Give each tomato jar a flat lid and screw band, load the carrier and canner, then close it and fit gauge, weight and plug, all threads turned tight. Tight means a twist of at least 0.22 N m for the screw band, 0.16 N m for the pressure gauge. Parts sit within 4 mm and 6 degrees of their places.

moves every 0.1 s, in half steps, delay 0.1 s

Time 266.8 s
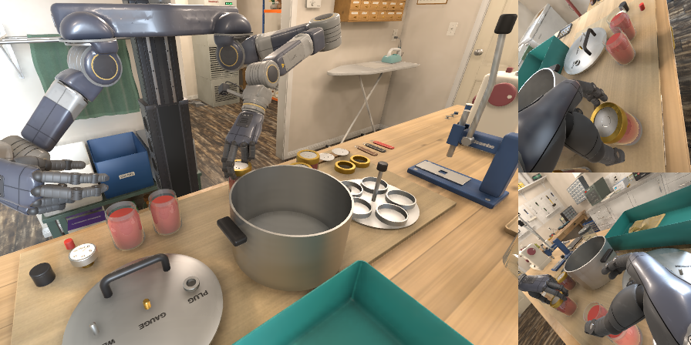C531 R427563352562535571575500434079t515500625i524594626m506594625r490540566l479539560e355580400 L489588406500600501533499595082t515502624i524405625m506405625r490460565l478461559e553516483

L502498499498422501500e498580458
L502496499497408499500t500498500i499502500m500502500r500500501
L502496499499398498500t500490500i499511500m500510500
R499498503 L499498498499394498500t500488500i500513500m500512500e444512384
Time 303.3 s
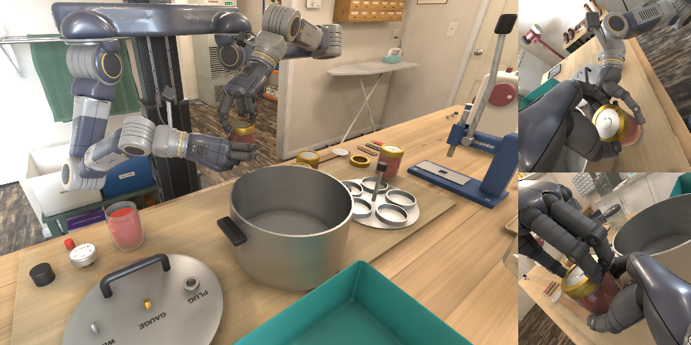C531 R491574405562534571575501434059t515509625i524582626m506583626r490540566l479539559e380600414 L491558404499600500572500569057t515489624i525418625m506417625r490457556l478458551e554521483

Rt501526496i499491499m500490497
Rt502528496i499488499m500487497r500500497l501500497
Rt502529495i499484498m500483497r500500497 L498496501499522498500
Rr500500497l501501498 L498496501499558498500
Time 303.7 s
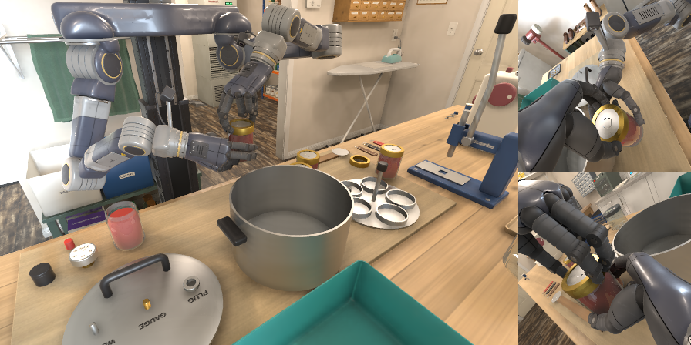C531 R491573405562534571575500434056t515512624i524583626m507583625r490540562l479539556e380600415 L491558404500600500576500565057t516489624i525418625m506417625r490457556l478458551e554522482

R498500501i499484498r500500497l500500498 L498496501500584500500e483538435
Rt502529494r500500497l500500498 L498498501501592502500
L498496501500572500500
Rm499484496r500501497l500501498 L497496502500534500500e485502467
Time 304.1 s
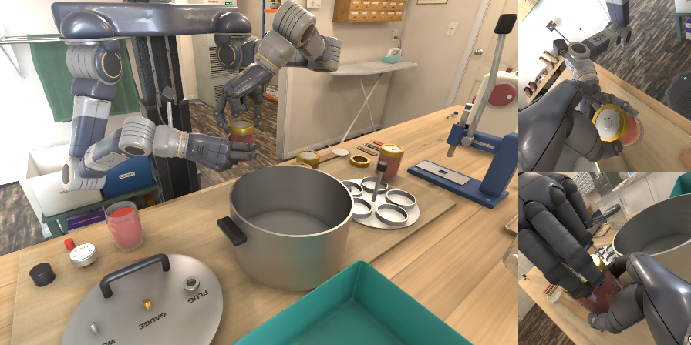C531 R491574404562534571575501434056t516511624i524582625m507583625r491540559l479539554e380599415 L491558404499600500599501511057t516489624i525418625m506417625r490457556l478458551e549530469

hold
hold
Rr499501499l500501499
hold
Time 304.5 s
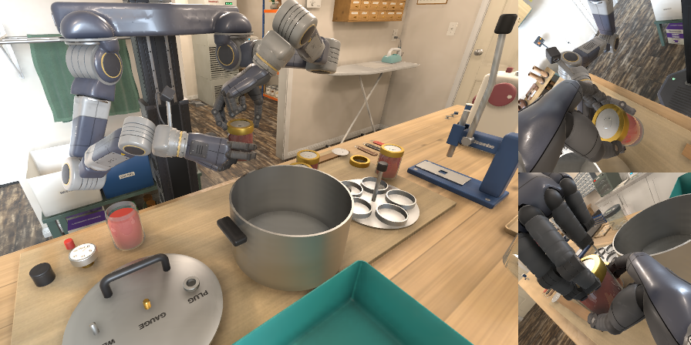C531 R491573405562534571575500434056t516511624i524582625m506582625r490541557l479541552e380600415 L491558404499600500600501507057t516489624i525418625m506417625r490457556l478458551e549529468

hold
R497500499r500501499l500501499 L501496502
hold
hold
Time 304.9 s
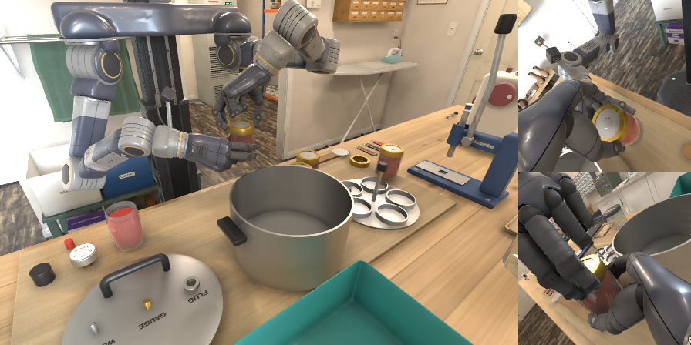C531 R491574404562534571575500434056t516511624i524582625m506582625r490542556l478542551e380599415 L491558404499600500600501507057t516489624i525418625m506417625r490457556l478458551e549529468

Lt501469494i498516498m500514497
hold
L499498503501504497500
R497500502 L499496503501516497500
L499496503499530498500
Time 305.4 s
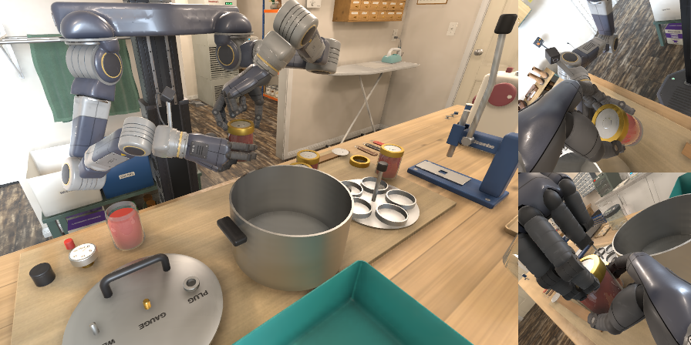C531 R491574404562534571575500434056t516511624i524582625m506582625r490542556l478542551e380600415 L491558404500600501600500502057t516489624i524418625m506417625r490457556l478458551e548529466

L498496501500536500500e483496471
Re496496491 L498496501502538499500
L498494501501538497500
L499494503499536498500
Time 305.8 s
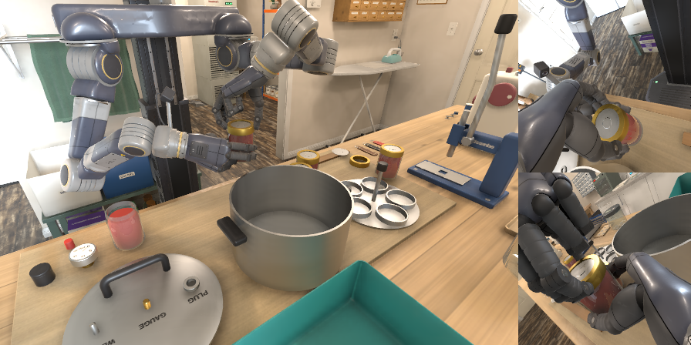C531 R491574404562534570575500434056t516511624i524582625m506582625r490542556l478542551e379599414 L491558404499600501597501475057t517489624i524418625m506417625r490457556l478458551e545528460

L501498504499526498500t499470494
R499498503500500500500 L499496503500498500500
Lt496470494
hold
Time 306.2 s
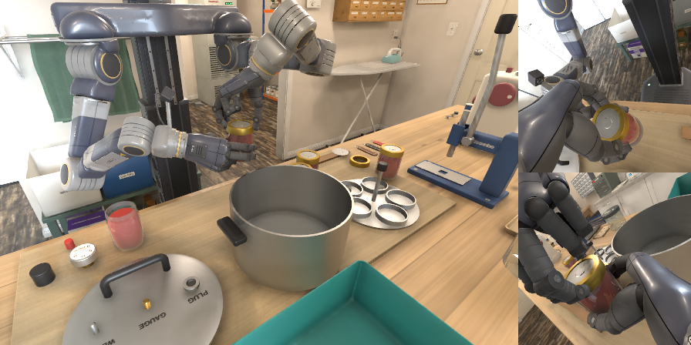C531 R491574404563534570574500433056t516511624i524582625m506582625r490542556l478542551e379599415 L491558404499600501595502470057t516489624i524418625m506417625r490457556l478458551e544529458

hold
L497498502499502498500
Rt500530494i499485498r500501500
L499496503499512498500
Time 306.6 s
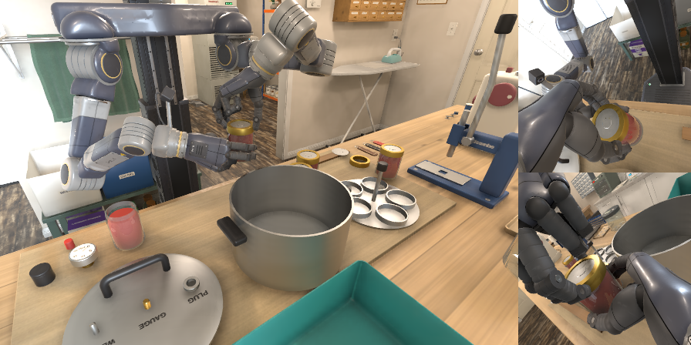C531 R491574404563534570574500433056t516511624i524582625m506582625r490542556l478542551e379599415 L491558404499600501595501470057t516489624i524418625m506417625r490457556l478458551e544529458

L499496503499526498500
L499496503500524500500
Lt495470494
hold
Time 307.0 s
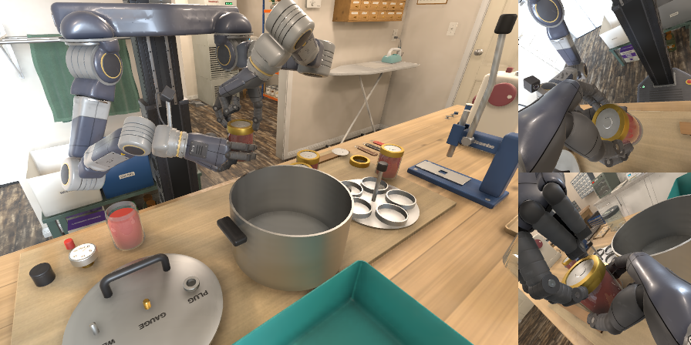C531 R491574404563534570574500433056t516511624i524582625m506582625r490543556l478542551e379600415 L491558404499600501591501458057t518489624i523417625m505418625r490457556l478458551e542529455

hold
Rt499520497i499491499m500490498 L499496503499498498500t493471494i499515498m501513497e501490502
Rt500505500i500498500m500498500 L499498503499492498500t492474495i500514499m502511498
Rt500499500i500501500m500501500 Lt492475496i500513499
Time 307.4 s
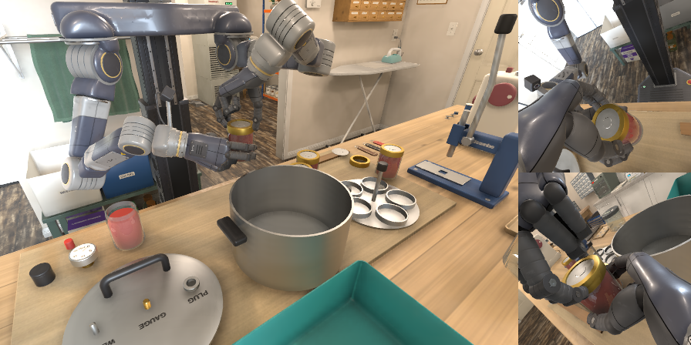C531 R491574404563534570574500433057t516510624i524582625m506582625r490543556l478542551e379599415 L491558404499600501592501462057t516489624i523417625m506417625r490457556l478458551e542528457

R497498502t500498500i500502500m500502500 Lt494477496m501511498
R487492492t500497500i500504500m500502500 L498496501t499479497i499512499
R478488481t500494500i500505500m500504500r500500501l500500501 Lt503479498i498511499
R472484473t499489500i500512500m500511500r500497503l501498503 Lt505480498
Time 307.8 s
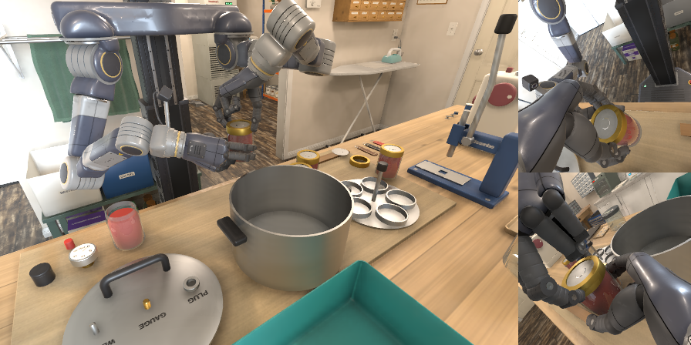C531 R489572402562534570575500434066t516506624i524587625m506587625r490543556l478542551e378599414 L491558404499600500592501461057t508489624i525418625m507416625r490457556l478458551e542528457

R469482468t499492500i500512500m500512500r500498506l501497504 L502494503499498498500t506480498i498510499m500512498
R468482466i500505500m500506500r500500505l500499503 L515474512500488500500m500511498
R465484466496498501500i500499500m500499500r500500503l500499502 L536458522500476500500t504479497
R450494461477492508500t500501500i500497500r500500502l500500502e472476461 L570472537500456500500m499510498e546494580
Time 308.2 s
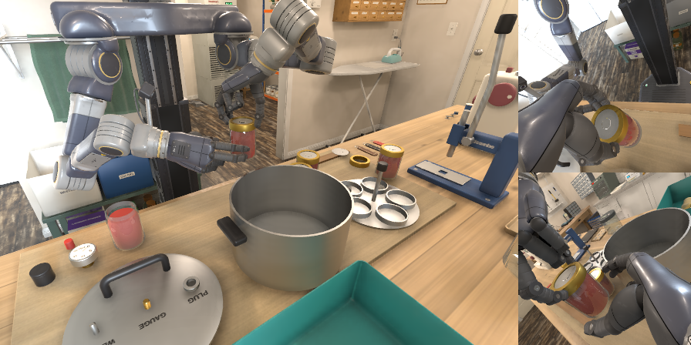C531 R482569394562535570575500434083t515498624i524596625m506596625r490541562l478540555e376596411 L495554405500600500595501470057t512490624i525418625m507416625r490457556l478458551e545527461

R435504457457484514500t500504500i500497500m500496500r500499504l501499504e460464450 L598496553500440500500e557506618
R423508450446480519500t500505500i500495500m500495500e457454450 L611508558499432498500e551514634
R418510449441478523500i499498500m500497500e457448454 L610510557499432498500t504479498e534516634
R417510447442478524500i500498500m500498500l500500501e458448458 L607510556500432500500e519514626
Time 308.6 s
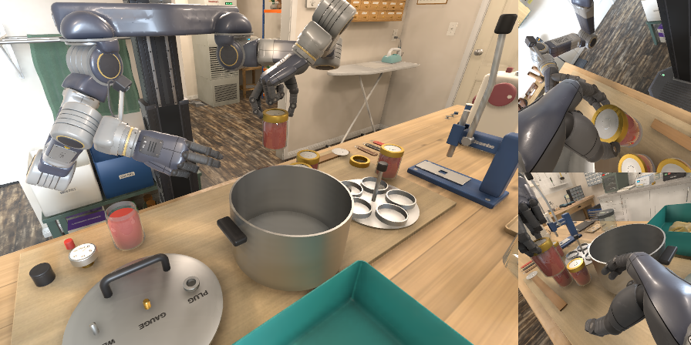C531 R465572383546568558584488447073t515503624i524591625m506591625r490540566l479539559e366587401 L518555417500600500598500519057t513490624i524418625m506417625r490457556l478458551e556529489

R417512447443478526500t500506500i500497500m500497500e460448465 L607508556500432500500e506512621
R415514448442478529500t499500500i500499500m500499500e460448472 L609508555502432499500e496510613
R416514450445478532500t500499500 L608512553501432497500e490506600
R422516451447480533500e482472488 L597528548501438497500e484516588
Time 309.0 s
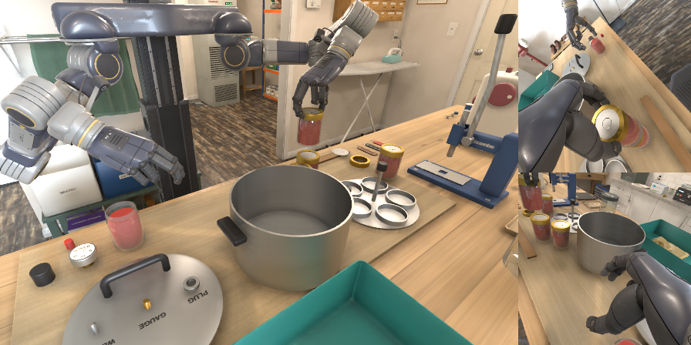C531 R446576370520594528594489467070t515505625i524590625m506590625r490540566l479539559e357576395 L542558428500600500576500565058t515490624i524418625m506417625r490457556l478458551e555532514

R428516454452480529500e471464496 L582550544500448500500e482528570
R443518466465484523500 L553580529500466500500e483544547
R461516478476490518500 L527602516501482497500e486554526
R481510489487496509500 L511596505501492497500e488548515
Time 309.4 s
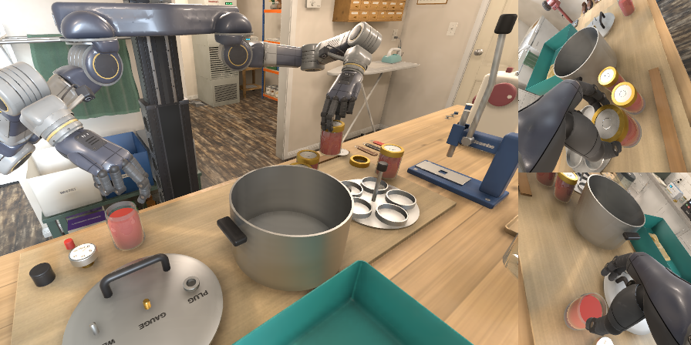C531 R433580361500600502598500480071t515504624i524590625m506590625r490540566l479539559e351571395 L556575435500600501554499584058t515490624i524418625m506417625r490457556l478458551e552541526

L504574502499496498500e489538509
R497500502500500500500 L499546503e493524504
L498524504
L497510502
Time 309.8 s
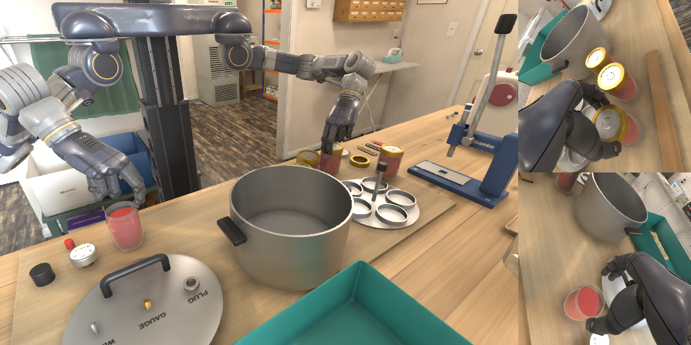C531 R432581360499600500598501481071t515504624i524590625m506590625r490540566l479539559e351571395 L557587435500600500553499585058t515490624i524418625m506417625r490457556l478458551e550547528

L498508501500500500500t501484498i499508499m500507499
L498506501500498500500t500495500i500502500m500502500
R500500500 Lt500501500i500499500m500499500
L498494501t500502500i500497500m500497500
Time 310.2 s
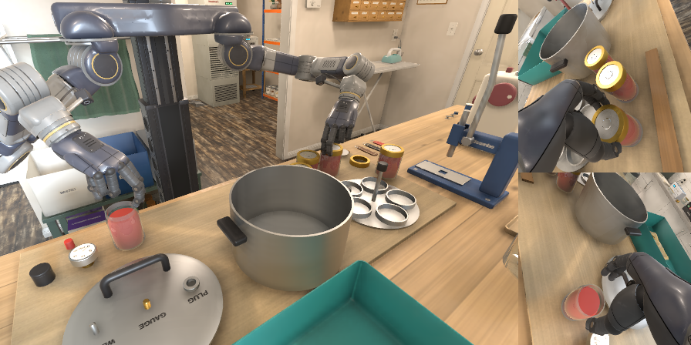C531 R432581360499600500598501481071t515504624i524590625m506590625r490540566l479539559e351571395 L557588435501600500552500586060t514492624i524418625m506417625r490457556l478458551e549548528

L498484501t500502500i500496500m500496500
L498484501t500503500i500496500m500496500
L497490502i500497500
L497496502i500498500r500502503l500501503
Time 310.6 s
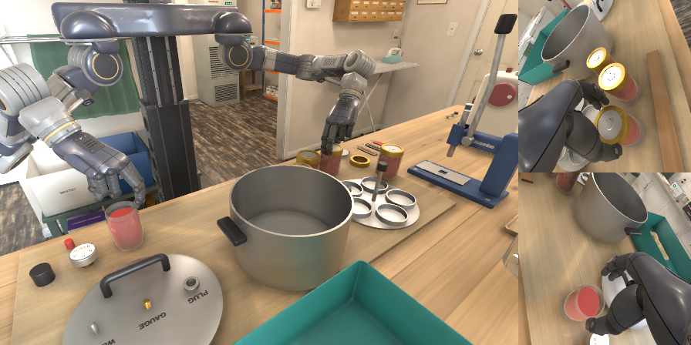C531 R432581360499600500598501481071t515504624i524590625m506590625r490540566l479539559e351571395 L557586435501600500552500586067t515495624i524413625m506412625r490457556l478458551e550547528

Lr500501503
R498502501 L498496501500498500500t500503500i499496500m500497500r500502506l501502506
R497514502 L497470499500496500500l501501503
R494526502499500498500 L489446495500488500500l500500502e506468501
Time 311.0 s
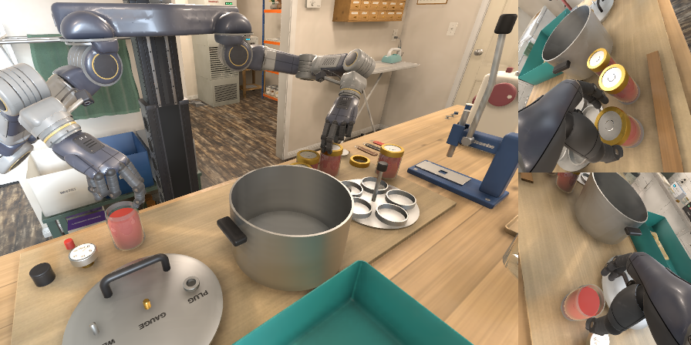C531 R432582360499600500598501481071t515504625i524590625m506590625r490540566l479539559e351572396 L556583435500600500550500586073t515497624i524409625m506410625r490459562l479461556e550546528

R496530501 L468456481500462500500r500500502l500500502e502460511
R496528501t500502500i500498500m500497500 L446478466502434499500r500500502e499450520
R497520502t500510500i500489500m500489500 L441494462500426500500r500500502e501442509
R498512501t500511500i500488500m500488500 L445500465498432501500r500500502l500500502e507442493
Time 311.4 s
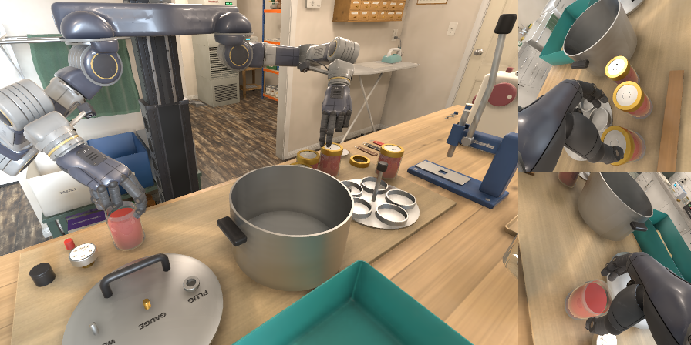C531 R431588360500600500598500481065t515507625i524587626m506586625r490540566l479539559e351576400 L547577429501600501512499599074t515498624i523409625m506409625r490459564l478461558e550535530

R500510500t500501500i500501500m501500500 L449506467498436501500e513466472
Rt500506500i500499500m500499500r500500499l500500499 L455512472497444499500e517496460
Rt501514498i499495499m500495499r500500497l501500498 L466516477497454499500l501500501e516506456
Rt501523497i499488499m500489498l501500497 L479510487498472501500
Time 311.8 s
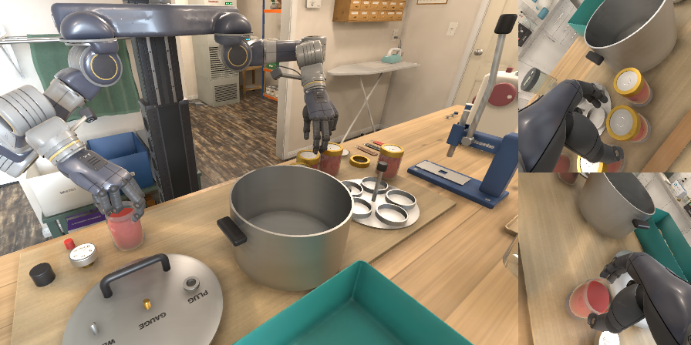C531 R431589360500600500598500481053t515513625i523582625m506581625r490540565l479539558e351576401 L537579422500600500472500596074t515498624i523409625m506409625r490459566l478461559e553531523

Rm500491498r500500497
Rt501522496i499488499m500488498r500500497l501500497 L499500503500498500500
R501494504r500500497
R509472511r500500497l500501498
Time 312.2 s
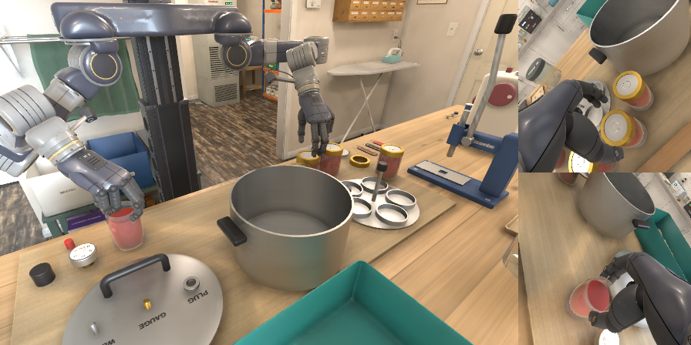C531 R432589361500600500598500481050t515514624i523580625m506579625r491540561l480539555e351576401 L537580422500600500467500594074t515498624i523409625m506409625r490459566l479461560e554531521

R525452519500502500500r500500497l500500498
R553462544500506500500
R579480565500510500500r500501498l500501498 L499498503
R592492573500512500500e548492456
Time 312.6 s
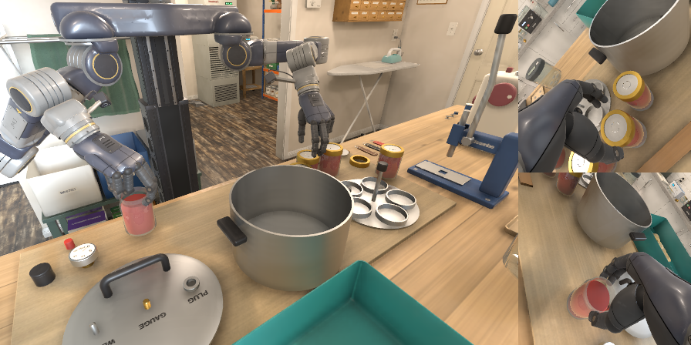C531 R443582369500600500597500477050t515514624i523580625m506579625r491540558l479539553e356574393 L536580421500600500467499594074t515498624i523409625m506409625r490459566l479461560e554531521

R592496573499514498500e560488453
R592498573499512498500r499501499l500501499e574490453
R592498573500512500500e592488451
R590498574500514500500e604484455
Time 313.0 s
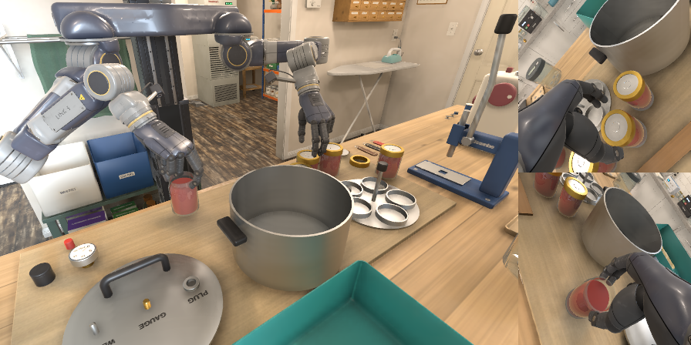C531 R463582384499600500595500468050t515514624i523580625m506579625r490541557l478541551e372571383 L537580421500600500467500594074t515498624i523409625m506409625r490459566l479461560e554531521

R590498574502514499500r500501499l500501499e611482462
R589496573501512497500e619478473
R587500569499510498500e618480486
R569512557500508500500e592490501
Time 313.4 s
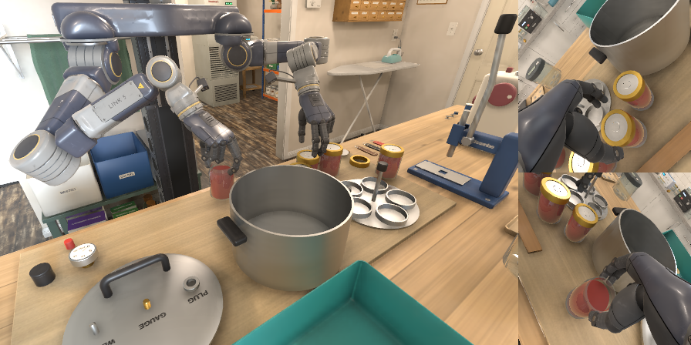C531 R484583400500600500591500459050t515514624i523580625m506579625r490542556l478542551e398566376 L537580422500600500467499594074t515498624i523409625m506409625r490459566l479461560e554531521

R545522539502506499500e557504510
R521522520501504497500e523510509
R503518508
R496512501
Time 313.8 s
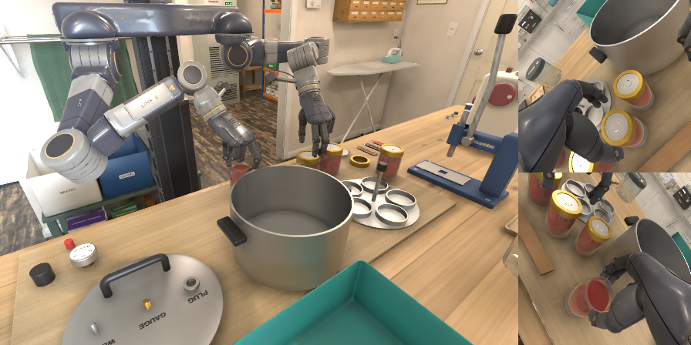C531 R490588405500600500590500456050t515514624i523580625m506579625r490542556l478542550e405568378 L537580422500600500467500594074t515498624i523409625m506409625r490459566l479461560e554531522

R496510501500500500500t501516498i500492499m500492498r500501500
R497504499t500505500i500497500m500497500r500501500
R498498501500498500500t500499500i500501500m500501500r500499500
R498488501t500499500i500503500m500503500r500499500
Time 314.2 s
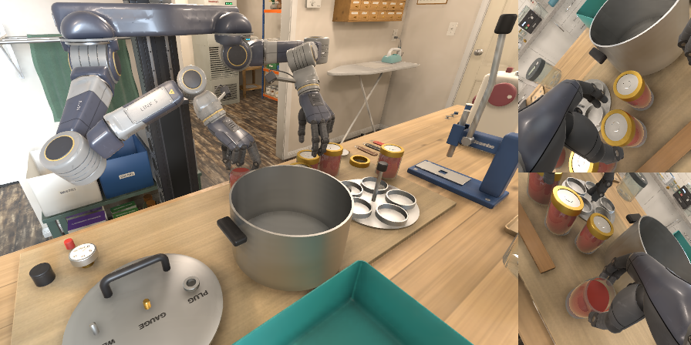C531 R490589405500600500590500457053t515512625i524581626m506579625r490543556l478542550e404569378 L537580422500600500467500594074t515498624i523409625m506409625r490459566l479461560e554531522

R498480501500498500500t500498500i500504500m500504500
R498484501t500497500i500505500m500504500
Rt500493500i500505500m500507500r500499504l501498502
Rm500505500r500499503l501498505
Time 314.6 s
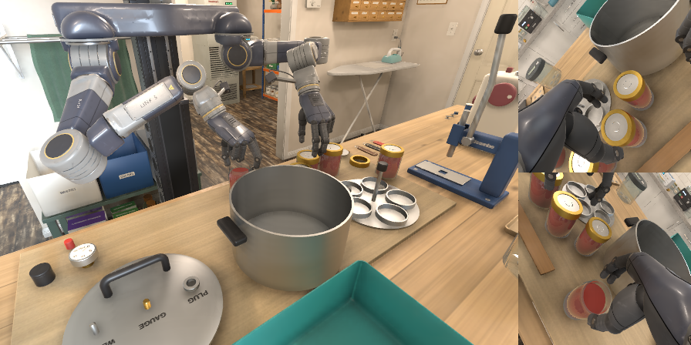C531 R490586405500600500590500457062t515508625i524586626m506585625r490542557l478541551e405567378 L537580422500600500467500594074t515498624i523409625m506409625r490459566l479461560e554531521

R496498501t500497500i500502500r500499507l500499504
Rl500499506
hold
Rr500500502l500499504
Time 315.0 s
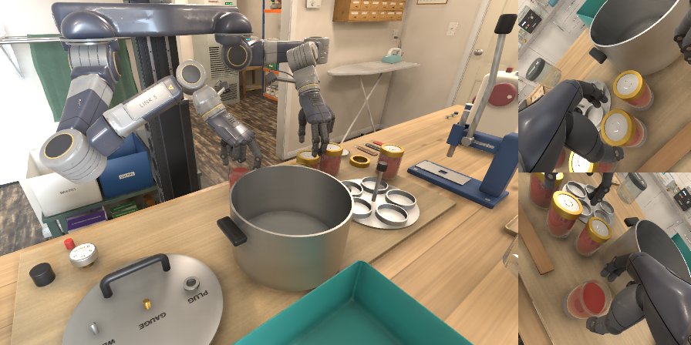C531 R490586405500600500590500457068t515505625i524588626m506588625r490540564l479539558e405567378 L537580422500600500467500594074t515498624i523409625m506409625r490459566l479461560e554531522

R497498499r500500502 L496498501
hold
hold
hold
L499512503
